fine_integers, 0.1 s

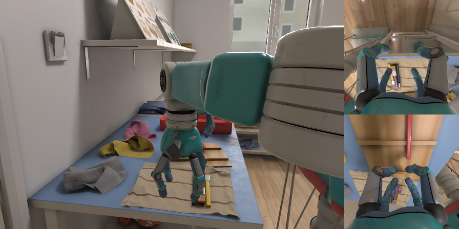R 405 -192 91, -1 7 -100, -82 57 4, 27, tips 0 -20 123, 20 0 123, 0 20 123, -20 0 123. L 443 208 111, -1 1 -100, 74 67 0, 70, tips 0 42 123, 41 0 123, 0 -42 123, -41 0 123. Base. Camera 405 646 371, 12 -96 -24, -99 -13 0
40491,-19180,9071,-14435,27587,972,2689,0,-1997,12334,2013,0,12301,0,2032,12348,-1981,0,12263,44309,20791,11150,-12708,-28624,-89,7001,0,4188,12312,4149,0,12307,0,-4153,12306,-4146,0,12323,0,0,0

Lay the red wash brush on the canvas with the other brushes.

40174,-23743,8430,-14802,27411,985,2676,0,-2068,12339,2025,0,12297,0,2019,12351,-1993,0,12259,44304,20808,11154,-12709,-28628,-98,7056,0,4213,12315,4185,0,12310,0,-4188,12309,-4181,0,12326,11,-3,3
